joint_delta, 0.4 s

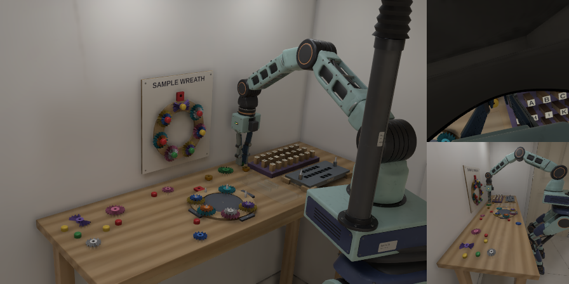R joints -3 60 11 66 -10 54 -7, 663 100 806, 2 2 -100, 36 -93 -1, 18. Torso joints 328. Base. Camera -856 788 1490, 88 -33 -35, -33 -94 5

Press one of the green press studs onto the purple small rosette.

R501465503502505533498482
